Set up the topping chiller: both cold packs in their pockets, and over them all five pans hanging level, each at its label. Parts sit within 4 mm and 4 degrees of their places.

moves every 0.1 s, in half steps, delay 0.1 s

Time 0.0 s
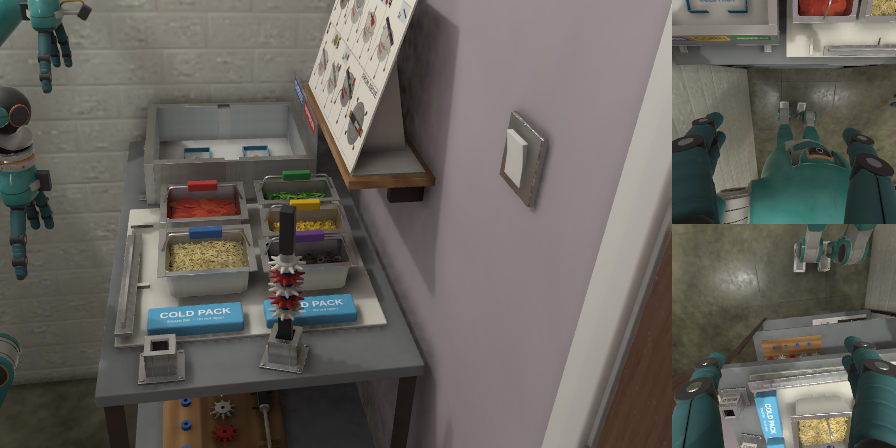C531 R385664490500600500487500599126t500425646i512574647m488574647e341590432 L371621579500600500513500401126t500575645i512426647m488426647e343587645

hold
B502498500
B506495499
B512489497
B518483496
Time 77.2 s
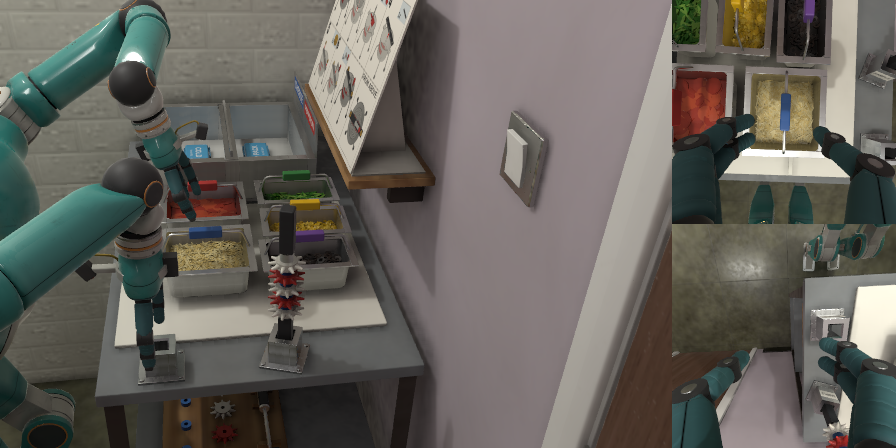C531 R445664436500600500481500598077t500453646i512546647m488546647e404618374 L445657520533594506517500401064t500541646i512460646m488460647e413597591

hold
L506516499t500494500i500506500m500506500
L513532499499498498500t500488500i500512500m500512500
L518546501t500488500i500512500m500512500
L520552502t500488500i500512500m500512500
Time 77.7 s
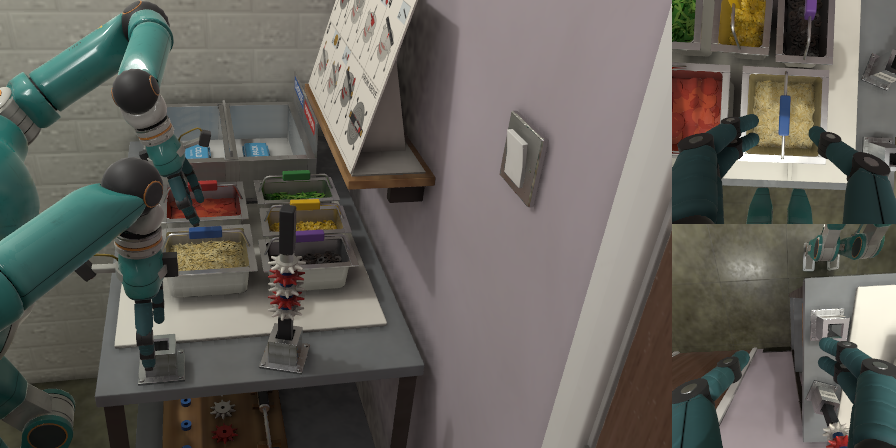C531 R445664436500600500481500598077t500453646i512546647m488546647e404618374 L447661519534594506518500402050t500534646i512467646m488467647e414599590

L519550503t500487500i500512500m500512500
L515540500t500487500i500512500m500512500
L509526500t500487500i500512500m500512500
L505514502t500494500i500510500m500506500
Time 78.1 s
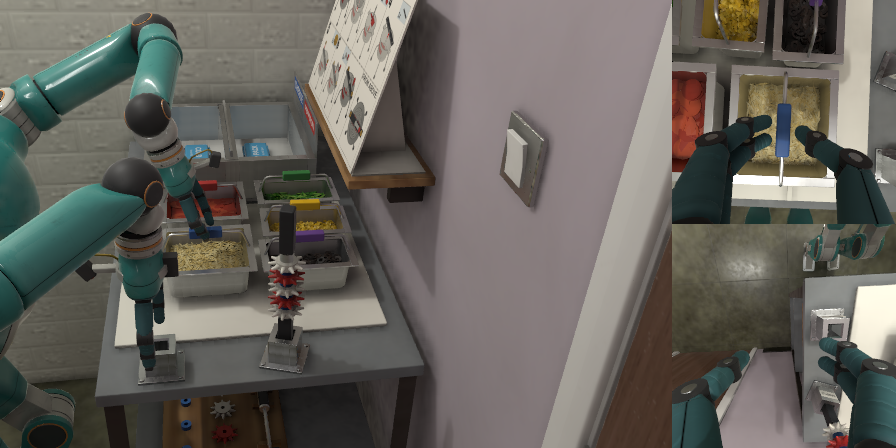C531 R445664436500600500481500598077t500453646i512546647m488546647e404618374 L451671520534594506518500402018t500517646i512482647m488482647e418605590

L503506501t500495500i500505500m500506500
Lt500495498i500502499m500503499
Lt500487494i500507496m500509496
Lt500481491i500513494m500513494
Lt500483492
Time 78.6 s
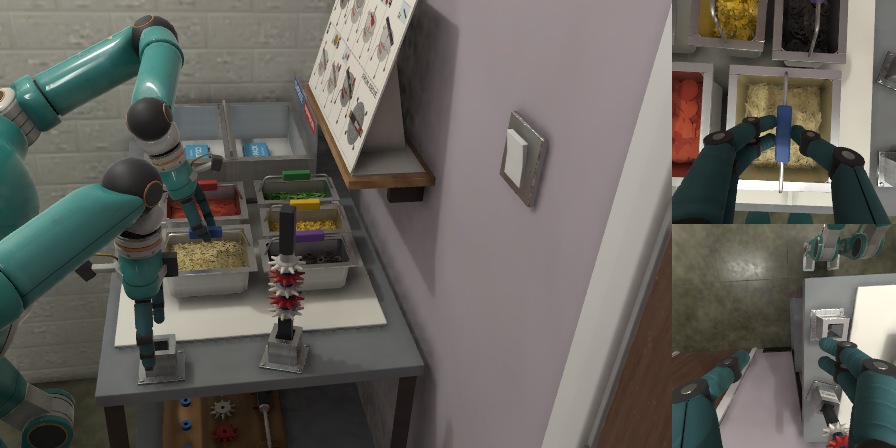C531 R445664436500600500481500598077t500453646i512546647m488546647e404618374 L451672520534594506518500402012t500514646i512485647m488485647e418606590

Lt500482491i500514494m500514494
L500496500t500481490i500515494m500515494
L498478501e491484500
L500454504t500480490m500516494e484474503
L501424513i500516494m500516493e475468513
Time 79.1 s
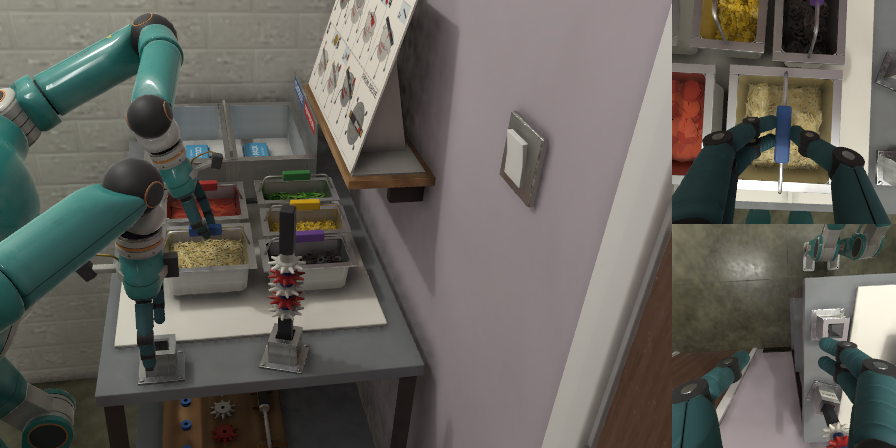C531 R446664436500600500481500598077t500453646i512546647m488546647e404618375 L451668520534594506518500402010t500513645i512485646m488485646e417603590

L502402525e467464523
L502400545e459466535
L505408561e457476547
L507424580e453488558
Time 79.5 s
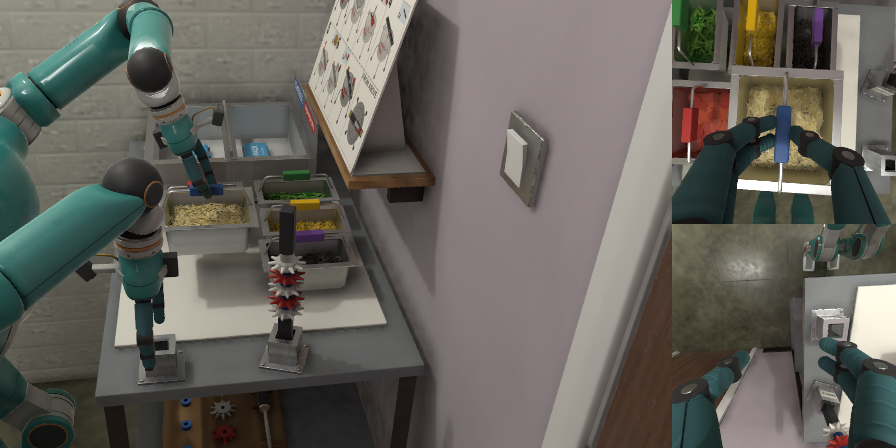C531 R445664436500600500481500598077t500453646i512546647m488546647e404618374 L452651527534594506518500402010t500513645i512485646m488486646e411598595

L508438593e451498563
L509454601501500502500e450508565
L511460604e449512564
L511472606t500481491i500515494e449516559
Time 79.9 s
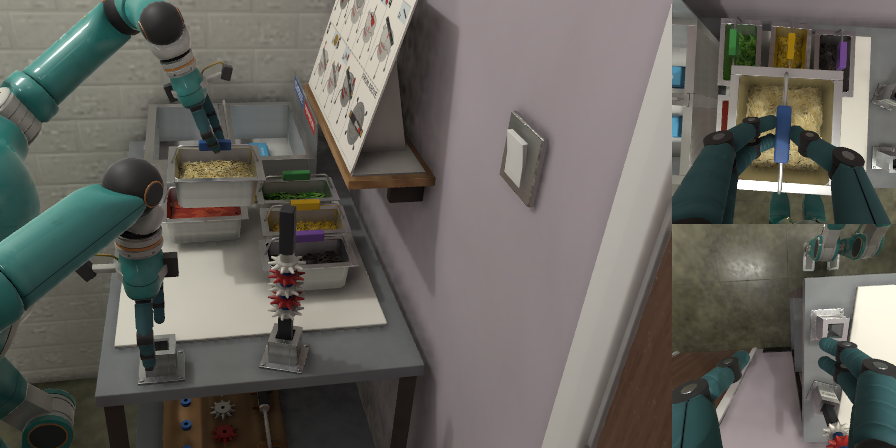C531 R445664436500600500481500598077t500453646i512546647m488546647e404618374 L454638551534594506518500402010t500513645i512485646m488486646e398598612

L510476609500500500500e448518555
L510482607e452522549
L511484606e454522544
L512486608e456522539
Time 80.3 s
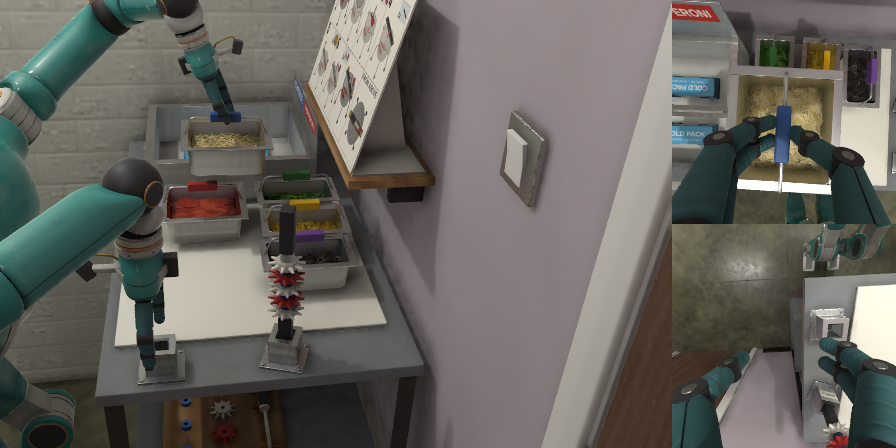C531 R445664436500600500481500598077t500453646i512546647m488546647e404618374 L456634574534594505518499402010t500513645i512485646m488486646e387603623

L511490611e458520534
L510492609e462518528
L511494611e465518524
L510496609e471516519
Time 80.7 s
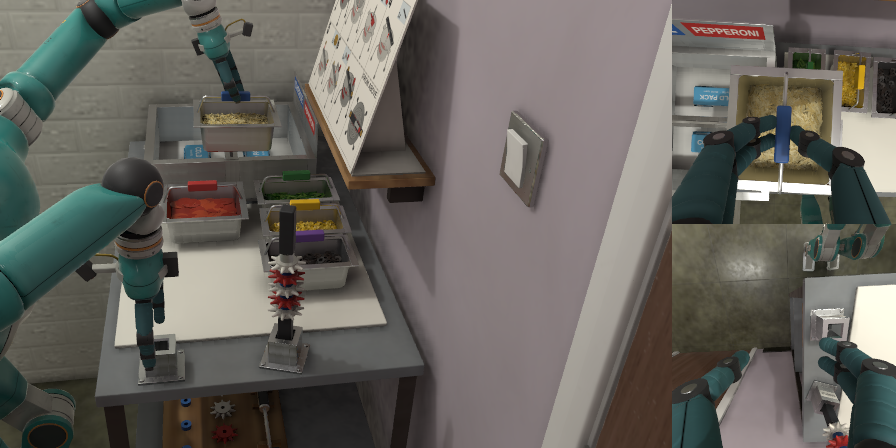C531 R445664436500600500481500598077t500453646i512546647m488546647e404618374 L458632595533594506518500402010t500513645i512485646m488486646e380606628

L511496611e479516516
L512498608500500500500e483512512
L512500608e488510507
L511502611t500482492m500515494e493508505
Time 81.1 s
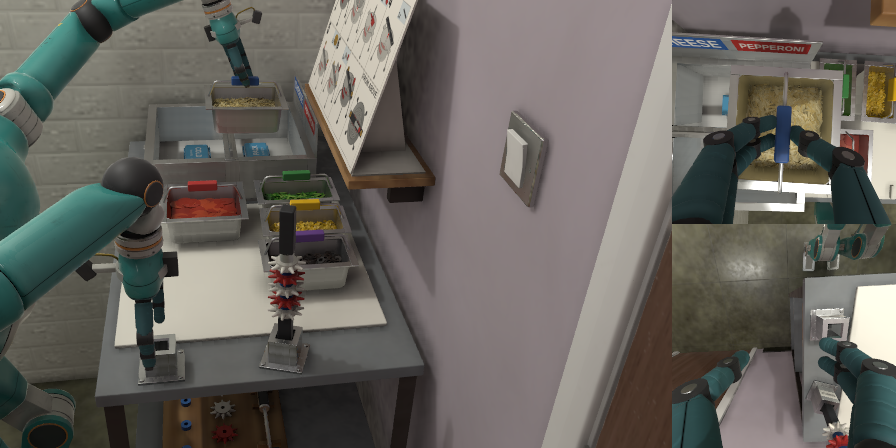C531 R445664436500600500481500598077t500453646i512546647m488546647e404618374 L461632622533594506518499402010t500513645i512485646m488486646e374610631

L511506611
L512510608
L511516606
L511520606
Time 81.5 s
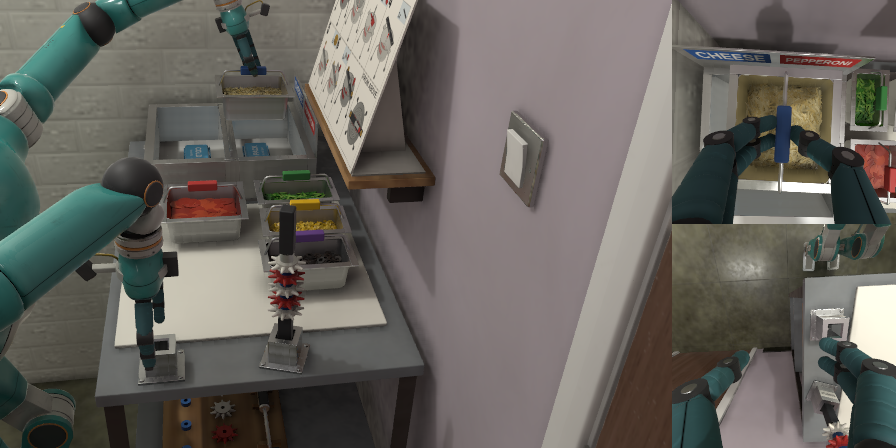C531 R445664436500600500481500598077t500453646i512546647m488546647e404618374 L463635646533594506518500402010t500513645i512485646m488486646e376612632

L512522602501500497500t500483492i500514494m500514494
L510522583
L507518562
L506512539
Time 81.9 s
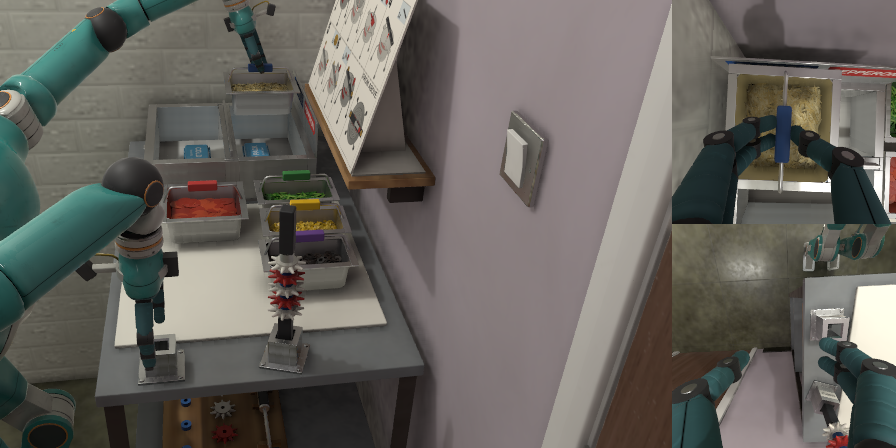C531 R445664436500600500481500598077t500453646i512546647m488546647e404618374 L465640664534594506518500402011t500513645i512486646m488485646e382613630

L504504520
L501500508
L498498501
hold
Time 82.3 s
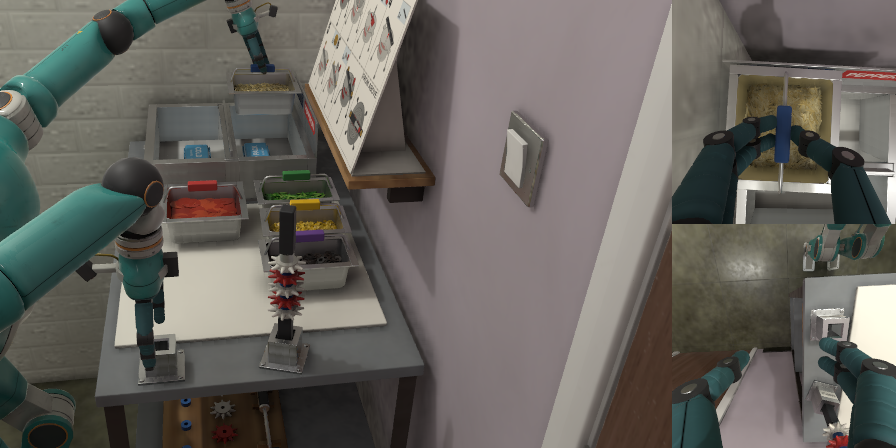C531 R446664436500600500481500598077t500453646i512546647m488546647e404618374 L466642668534594506518500402011t500513645i512486646m488486646e385614629

hold
hold
hold
hold
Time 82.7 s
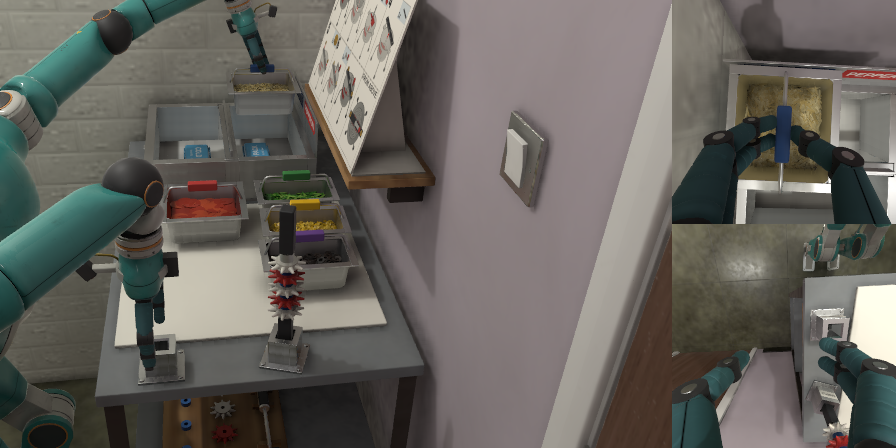C531 R446664436500600500481500598077t500453646i512546647m488546647e404618374 L466642668534594506518500402011t500513645i512486646m488486646e385614629

L499494498
hold
L501496497
hold
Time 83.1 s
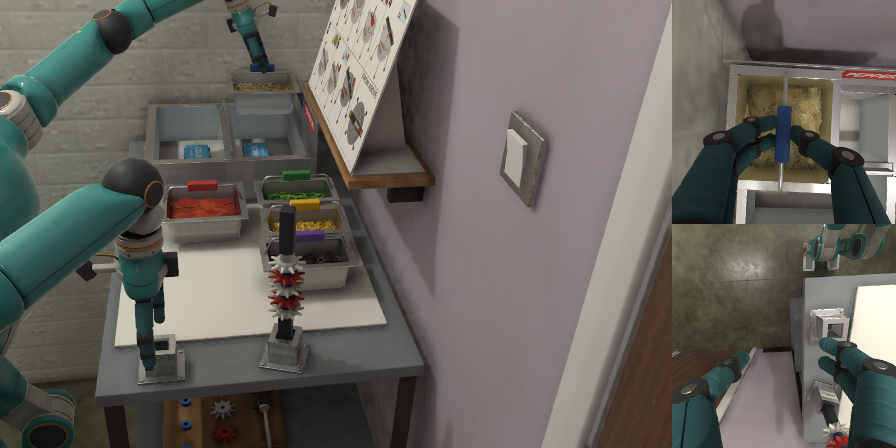C531 R445664436500600500481500598077t500453646i512546647m488546647e404618375 L466641668534594506518500402011t500513645i512486646m488486646e385614629

hold
L497514499
L497534499
L497552499500498500500
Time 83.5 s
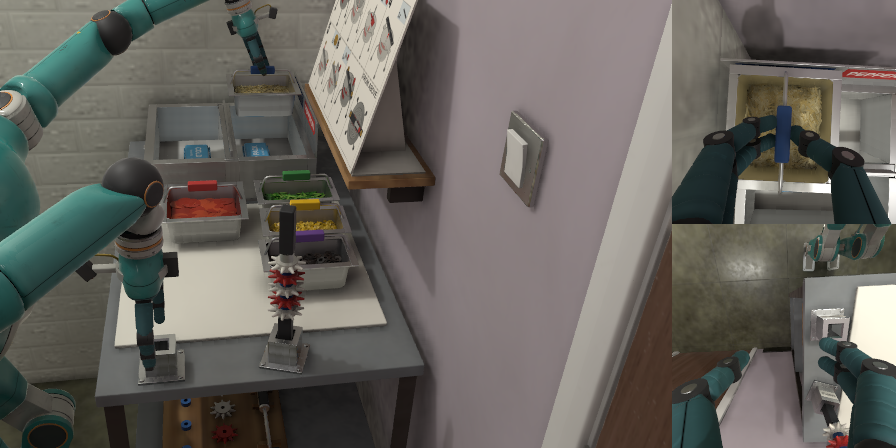C531 R446664436500600500481500598077t500453646i512546647m488546647e404618375 L466644668534594506518500402011t500513645i512486646m488486646e385615629

L500560500
L500560500
L502552499e484510509
L500540500
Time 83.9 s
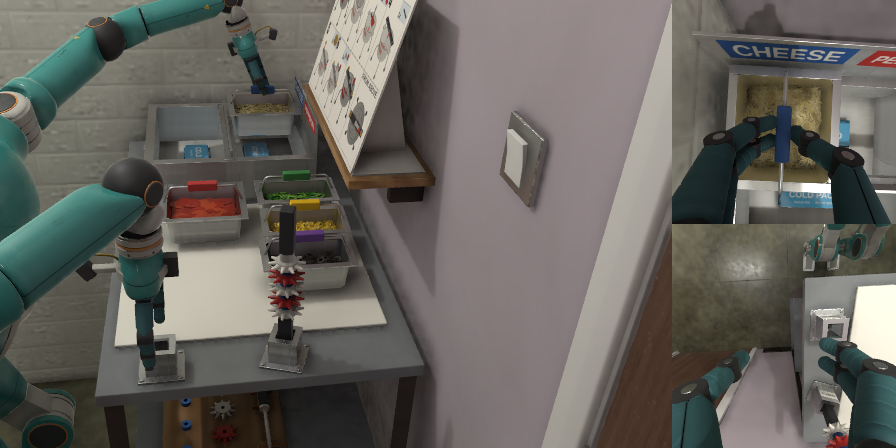C531 R446664436500600500481500598077t500453646i512546647m488546647e404618374 L466659668534594507519500402011t500513645i512486646m488486646e379620634

L497526499
L495518498
L495510498
L496504500
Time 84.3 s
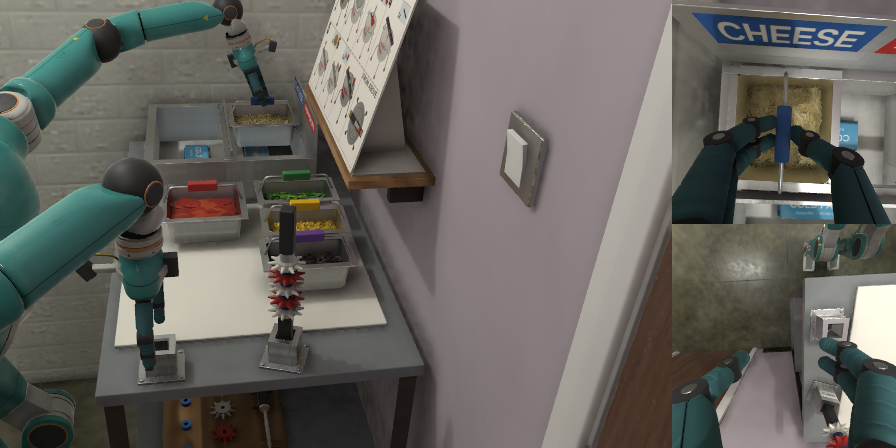C531 R446664436500600500481500598077t500453646i512546647m488546647e404618374 L466663668534594507519500402011t500513645i512486646m488486646e377621634

L497500499501500502500
hold
L500500500
L500502500t500487494i500510496m500511496
Lt500495498i500504499m500504499
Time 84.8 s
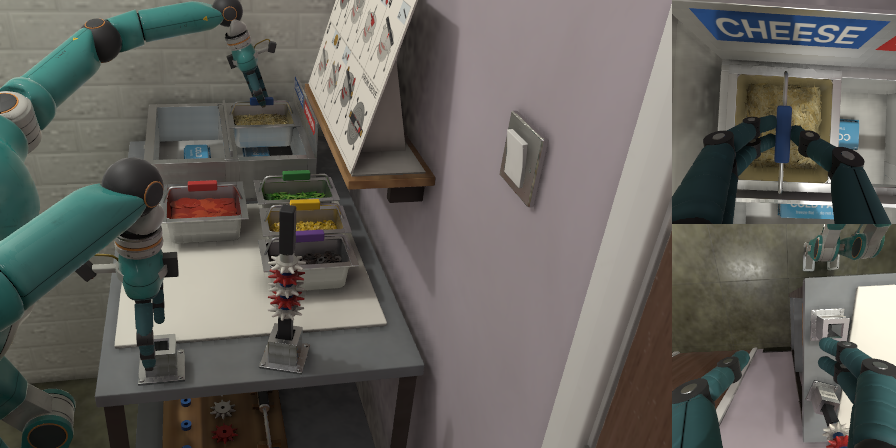C531 R445664436500600500481500598077t500453646i512546647m488546647e404618374 L465663667533594507519501402013t500514646i512485646m488485647e377621635

L500500500t500501500i500499500m500499500
Lt500502500i500498500m500498500
Lt500503500i500497500m500497500
Lt500504500i500496500m500496500
Lt500510500i500492500m500493500
Lt500508500i500494500
Lt500505500
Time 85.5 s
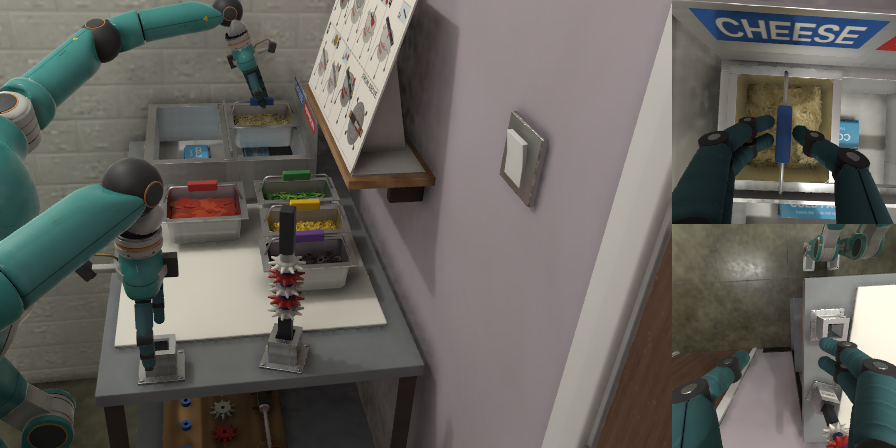C531 R445664436500600500481500598077t500453646i512546647m488546647e404618374 L465664667533594507519501402026t500522646i512479646m488479647e377621635

hold
L499500503
hold
hold
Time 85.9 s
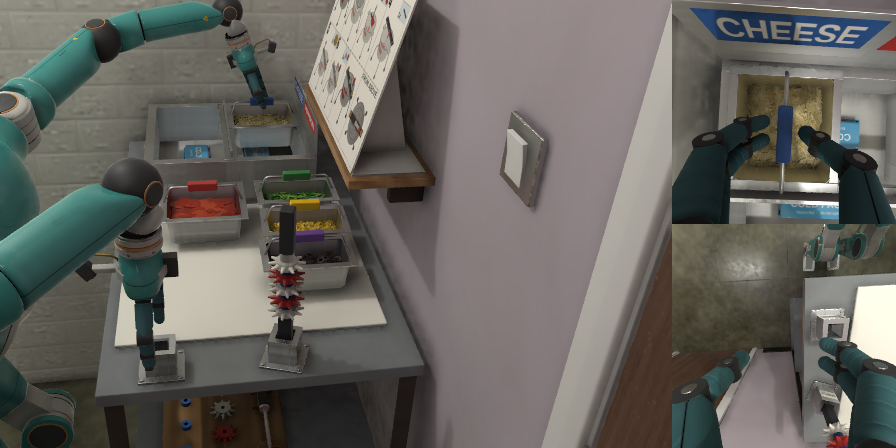C531 R445664436500600500481500598077t500453646i512546647m488546647e404618374 L465664668533594507519501402031t500525646i512477646m488477647e377621635

hold
L499482498t500508500i500492500m500492500
L499464492t500516500i500483500m500483500
L491456465t500515500
L481460432i500490500m500490500
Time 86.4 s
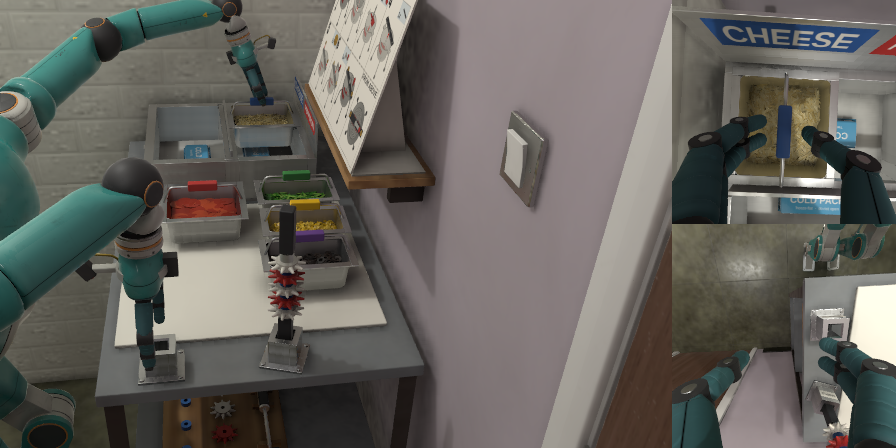C531 R445664436500600500481500598077t500453646i512546647m488546647e404618374 L465659666533594507519500402051t500534646i512467647m488467647e376619634

L473470414
L471478404
L471484399
L470490397
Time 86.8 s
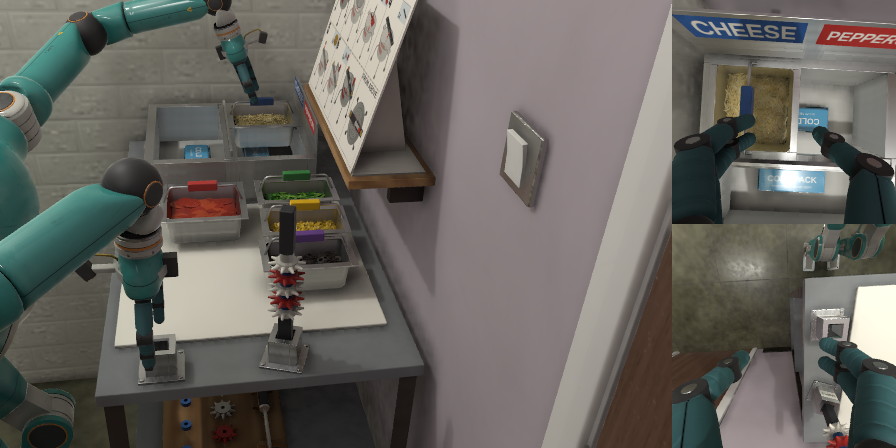C531 R445664436500600500481500598077t500453646i512546647m488546647e404618374 L460652647534594507519501402063t500541646i512461647m488461647e366617636

L471492399
L473494398
L473496398
L471498399498502501500
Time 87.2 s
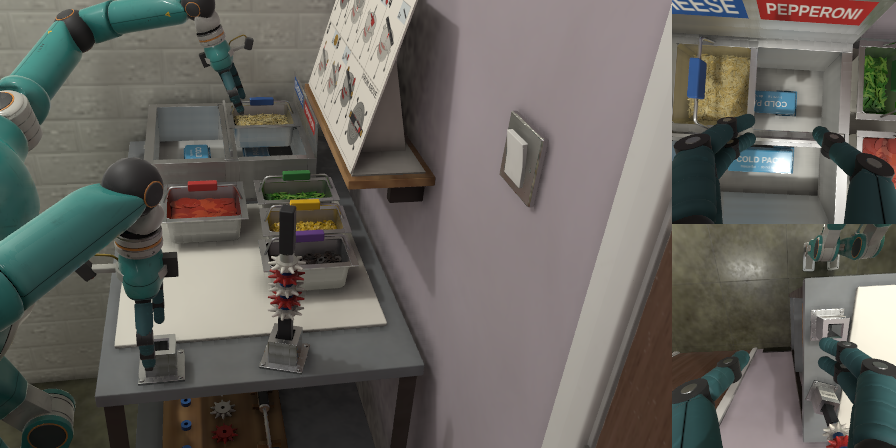C531 R445664436500600500481500598077t500453646i512546647m488546647e404618374 L454651625534594507519501402063t500541646i512461647m488461647e363617637

L471500399e502486495
L471500399
L473502398
L473506398
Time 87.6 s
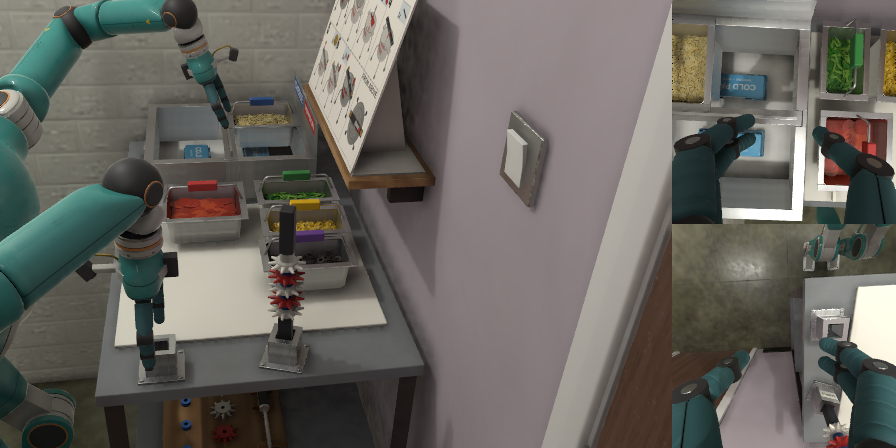C531 R445664436500600500481500598077t500453646i512546647m488546647e404618375 L448650606534594507518500402063t500541646i512461647m488461647e363614636

L472508401
L472510401500502500500
L473516403
L474520406
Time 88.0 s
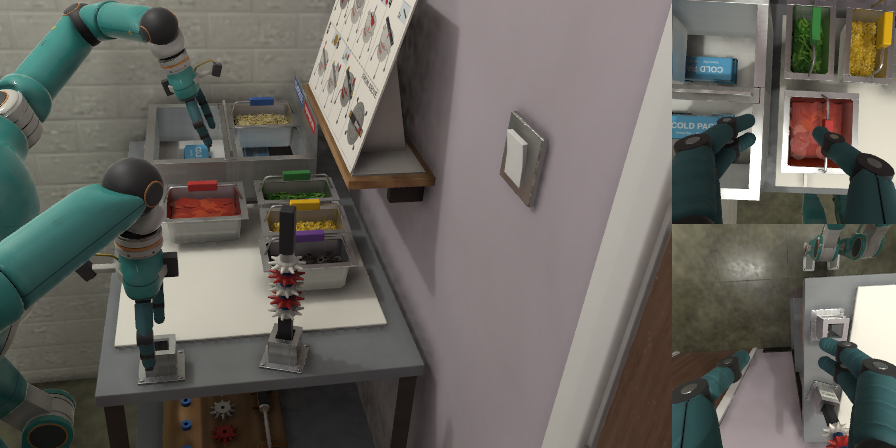C531 R445664436500600500481500598077t500453646i512546647m488546647e404618375 L442652584534594506517500402063t500541646i512461647m488461647e371612634

L480520424e546484476
L486518443e534484479
L491512465
L494508481
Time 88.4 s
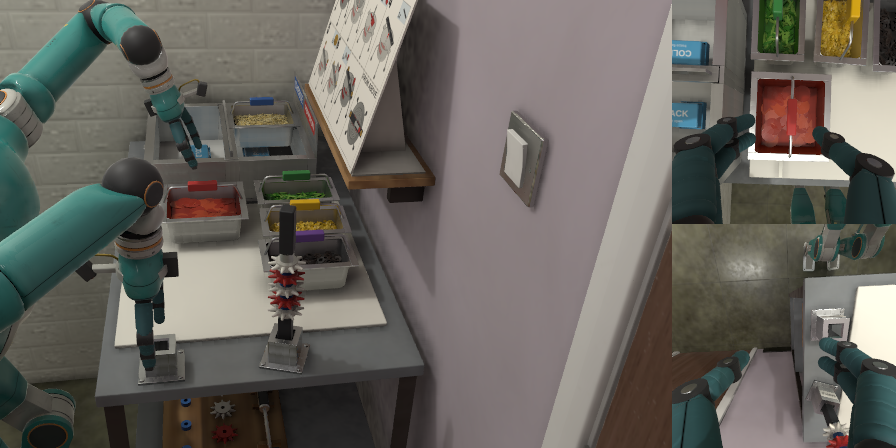C531 R445664436500600500481500598077t500453646i512546647m488546647e404618375 L438657566534594506517500401063t500541646i512461647m488461647e381608628

hold
hold
hold
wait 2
L505514502t500491500i500508500m500508500
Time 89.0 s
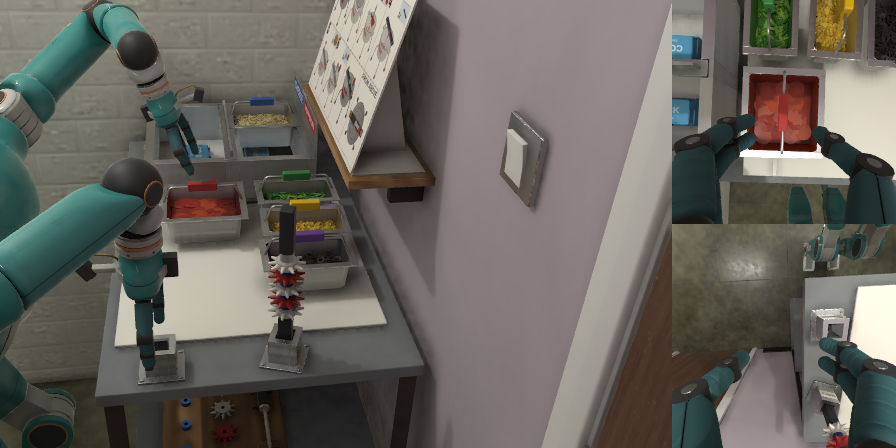C531 R445664436500600500481500598077t500453646i512546647m488546647e404618375 L437657565534594506517500401063t500541646i512461647m488461647e382608628

L512530503501498502500t500488500i500512500m500512500
L517544504t500488500i500512500m500512500
L521552504t500487500i500512500m500512500
L517548504t500487500i500512500m500513500
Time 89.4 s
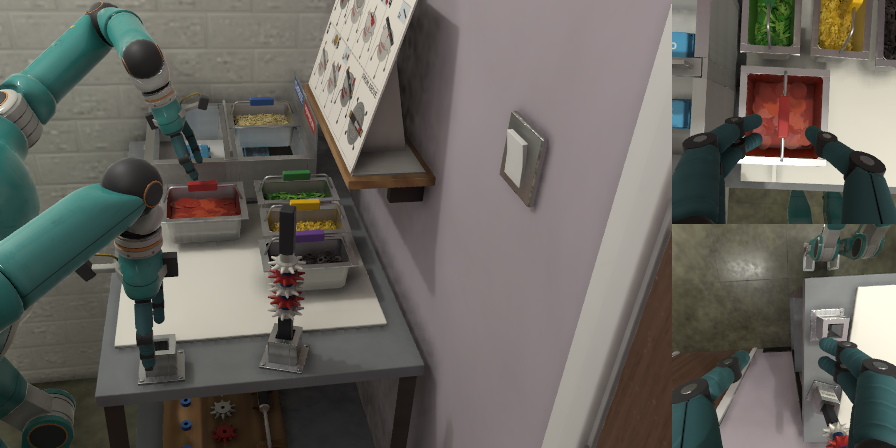C531 R445664436500600500481500598077t500453646i512546647m488546647e404618374 L440664565533594506518500402041t500529646i512471647m488471647e385612628

L512538503t500487500i500512500m500513500
L509524500i500512500m500513500
L504514500t500494500i500506500m500506500
Lt500496500i500506500m500505500
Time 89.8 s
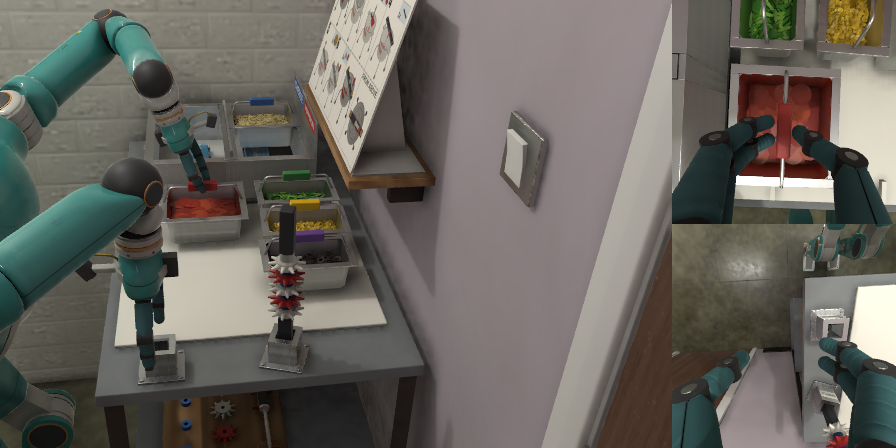C531 R445664436500600500481500598077t500453646i512546647m488546647e404618374 L442671566533594506518500402016t500516646i512483647m488484647e386614628

L500502500t500492496i500505497m500506497
Lt500485493i500510496m500512495
Lt500484492i500511495m500512494
Lm500512495
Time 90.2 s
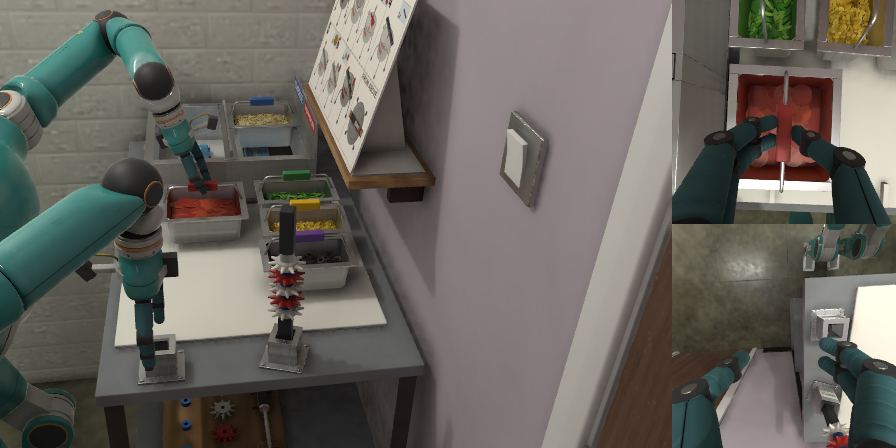C531 R445664436500600500481500598077t500453646i512546647m488546647e404618374 L443672566533594506518500402011t500514645i512486646m488486647e387614628

Lt500483493i500512496m500513495
L500496500t500482492i500513495m500514494
L501482502
L503462507
L510436518e479478502
L514416527e475474502
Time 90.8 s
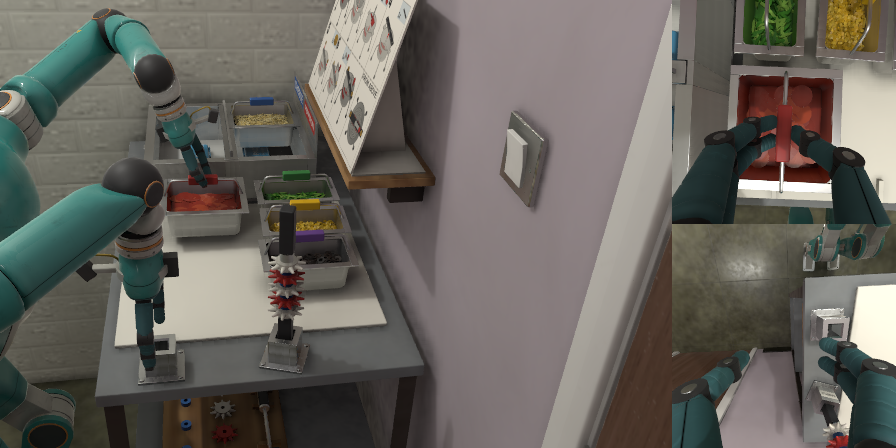C531 R446664436500600500481500598077t500453646i512546647m488546647e404618375 L444665568533594506518500402011t500514645i512486646m488486647e385612628

L519408538
L523412549
L528420560
L531426567
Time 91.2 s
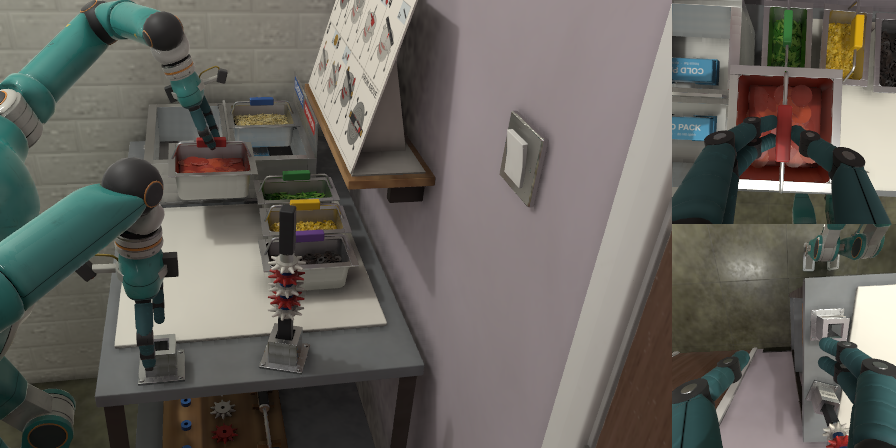C531 R445664436500600500481500598077t500453646i512546647m488546647e404618374 L448649576533594506518500402011t500514645i512486647m488486647e381609629

L536442574500500500500
L540454581t500483492i500512495m500513495
L542470586e493500503
L545482587e496500502
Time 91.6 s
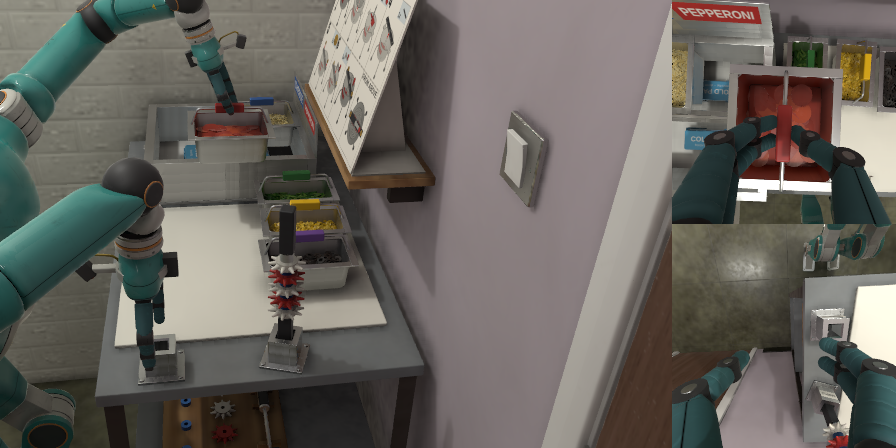C531 R445664436500600500481500598077t500453646i512546647m488546647e404618374 L456637593533594506518500402011t500514645i512486646m488486647e379609630

L545492589
L545502589
L545512589
L540516581
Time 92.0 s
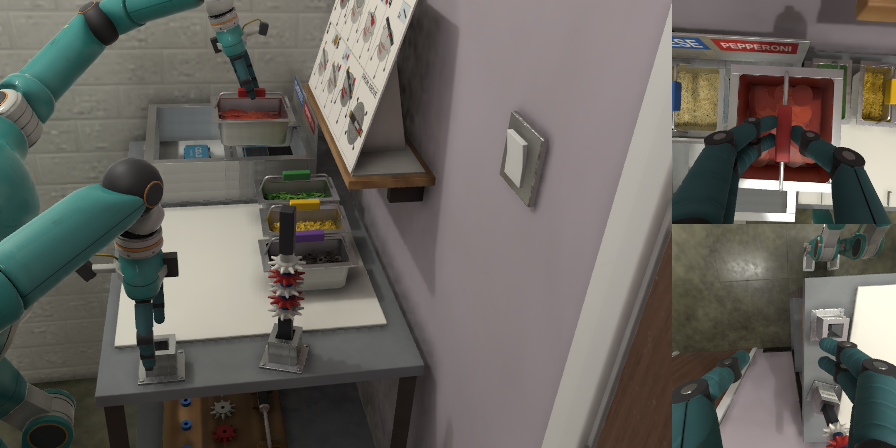C531 R445664436500600500481500598077t500453646i512546647m488546647e404618374 L467637615533594506518500402011t500514645i512486646m488486647e380611630

L532518564
L522516545
L514510527
L506504515
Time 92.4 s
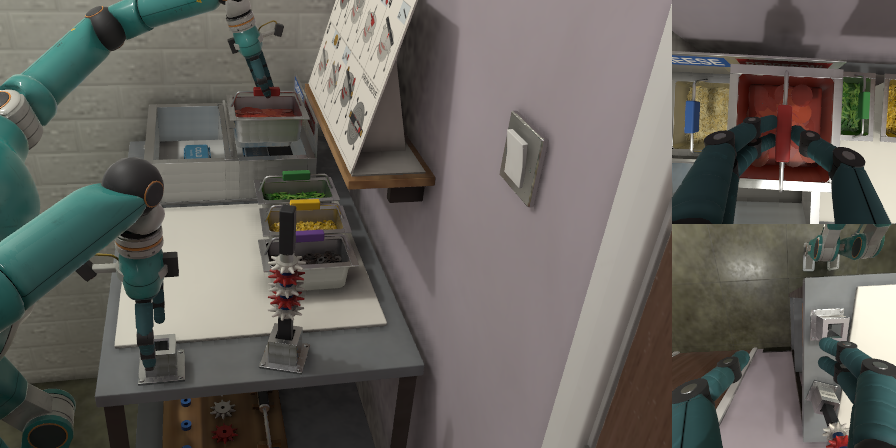C531 R446664436500600500481500598077t500453646i512546647m488546647e404618374 L472641626533594507518501402011t500514645i512486646m488486647e382613630

L502500504
L500498500
hold
hold
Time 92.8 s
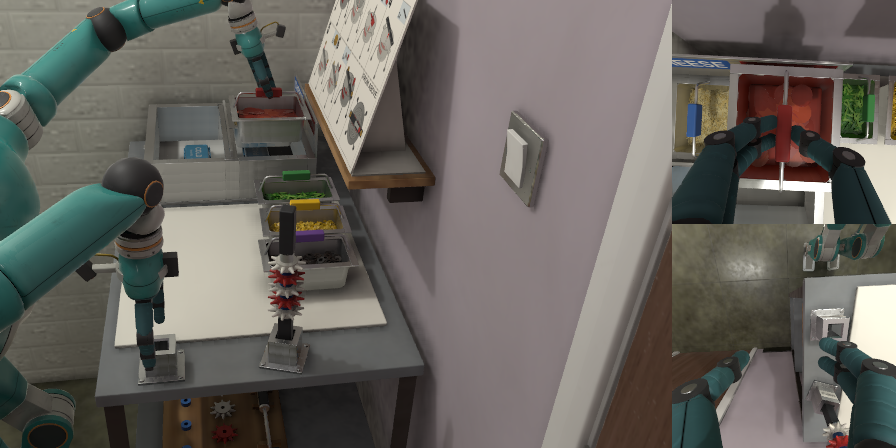C531 R445664436500600500481500598077t500453646i512546647m488546647e404618374 L472642627533594507518501402011t500514645i512486646m488486647e383613630

hold
L499514498
L501532497
L503548497501500502500
L503556497503498501500
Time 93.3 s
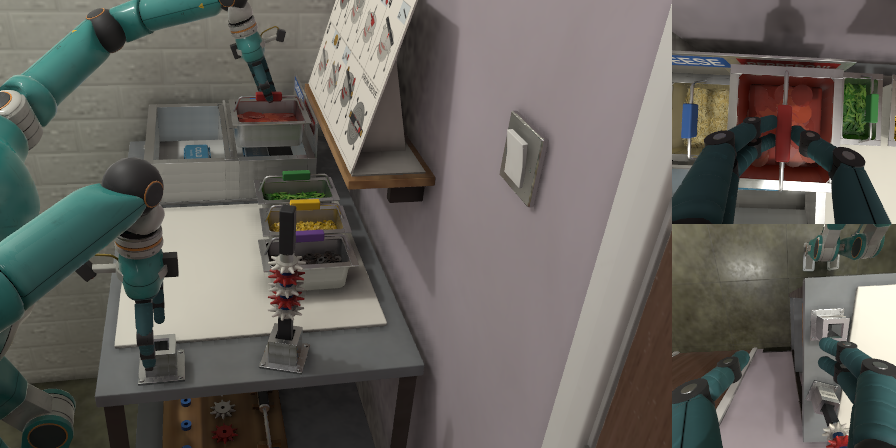C531 R445664436500600500481500598077t500453646i512546647m488546647e404618374 L473646627533594507518501402011t500514645i512486646m488486647e382614630

L504558498
L502552499e492508506
L500538500
L497526499
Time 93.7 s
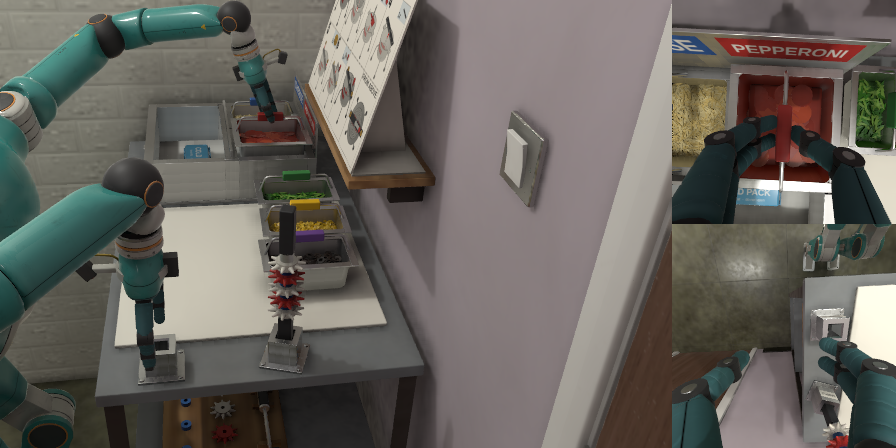C531 R446664436500600500481500598077t500453646i512546647m488546647e404618374 L474658626532594508519502402011t500514645i512486646m488486647e381617632

L495516498
L495512498
L496506500
L498500501
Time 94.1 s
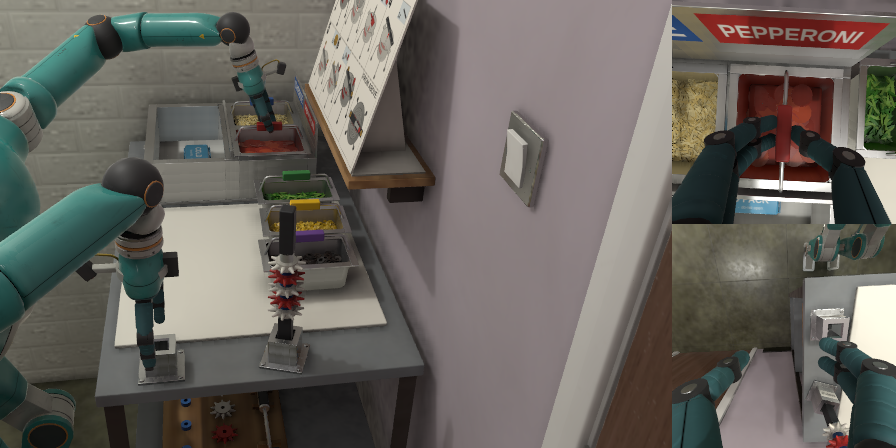C531 R445664436500600500481500598077t500453646i512546647m488546647e404618374 L473663626533594508519502402011t500514645i512486646m488486647e380618633

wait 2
L500498500t500488495i500509497m500511496
Lt500496499i500503499m500504499
Lt500501500i500499500m500499500
Lt500502500i500498500m500498500
Lt500503500i500497500m500497500
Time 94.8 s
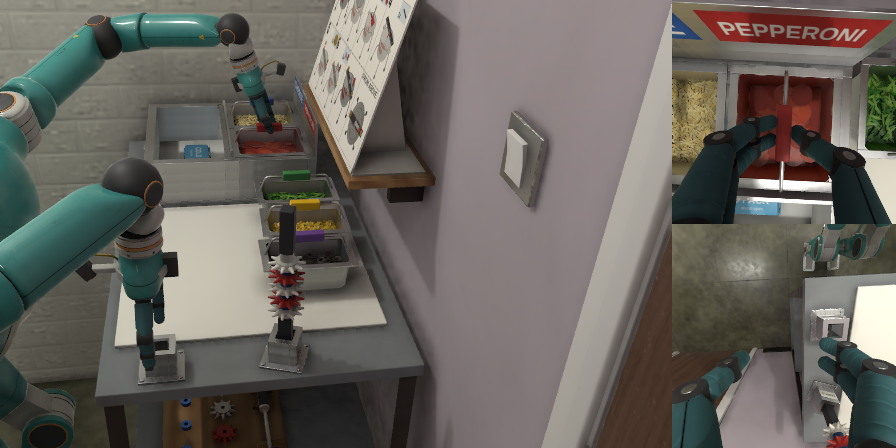C531 R445664436500600500481500598077t500453646i512546647m488546647e404618375 L473663626533594508519502402015t500516646i512484647m488484647e380618633

Lt500504500i500496500m500496500
Lt500508500i500493500m500493500
L500500500
hold
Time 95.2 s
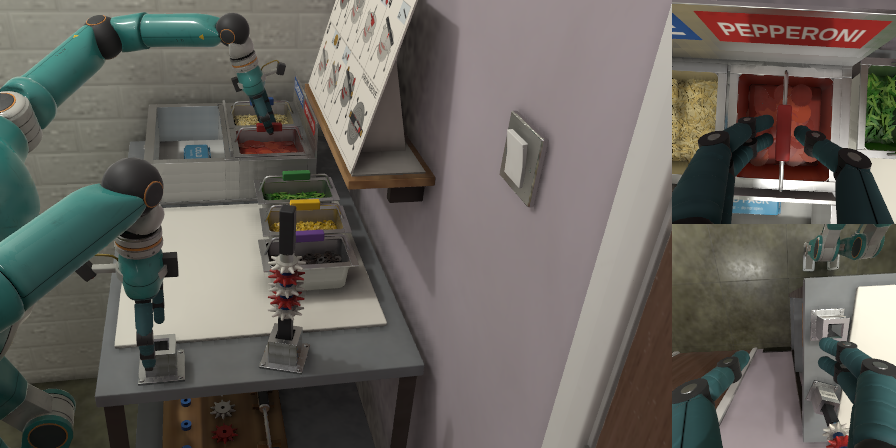C531 R445664436500600500481500598077t500453646i512546647m488546647e404618374 L473663626533594508519502402027t500523646i512478647m488479647e380618633

hold
L499480498t500505500i500495500m500495500
L500462491t500513500i500487500m500487500
L506456463t500516500i500484500m500484500
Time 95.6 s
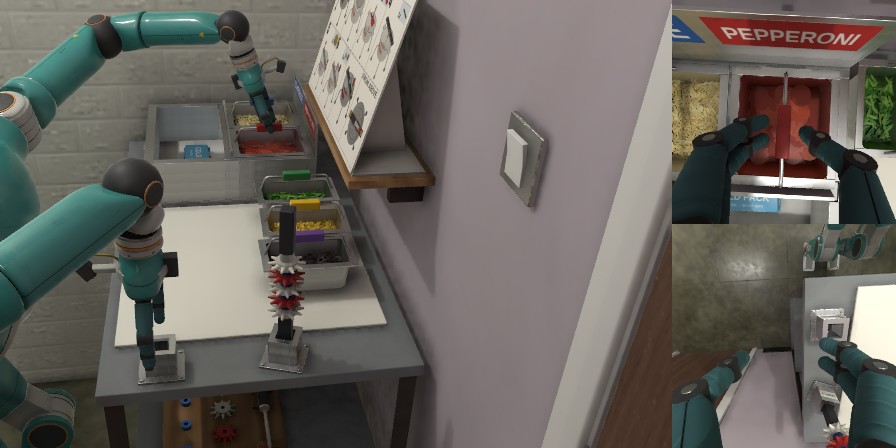C531 R445664436500600500481500598077t500453646i512546647m488546647e404618375 L473659626533594508519502402039t500529646i512473647m488473647e380617632

L511462430501500497500m500487499
L516472408500500496500
L518480401500500496500
L516486397500500496500e536480473
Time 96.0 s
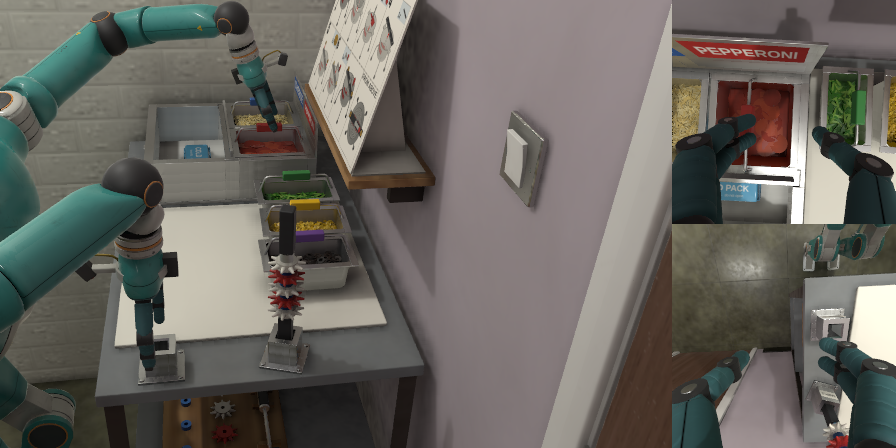C531 R445664436500600500481500598077t500453646i512546647m488546647e404618375 L476653610535593508519502402063t500540646i512461647m488461647e384615630

L515490395500500496500
L518492396500500496500
L518496396500500496500
L518496396499500494500
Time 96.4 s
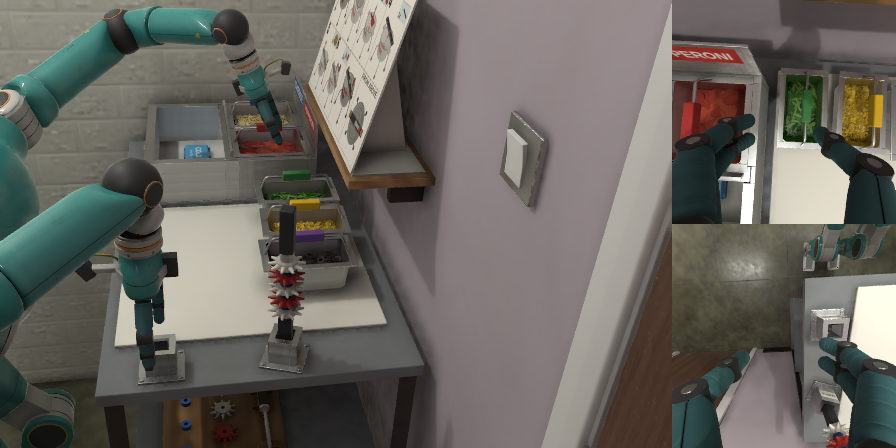C531 R445664436500600500481500598077t500453646i512546647m488546647e404618375 L480651585538592509519501402064t500541646i512461647m488460646e396611621

L517498394499500494500
L518498396501500493500e549484446
L518500396e548482440
L516502397499500494500
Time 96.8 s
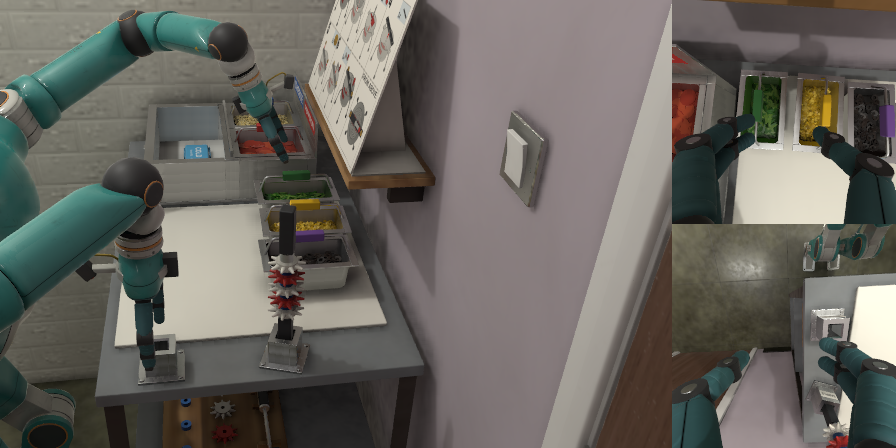C531 R445664436500600500481500598077t500453646i512546647m488546647e404618375 L484650562542590509519501402064t500541646i512461647m488460646e407608610

L518504396499500494500
L518508396500500496500
L518510396500500496500
L516514397500500496500
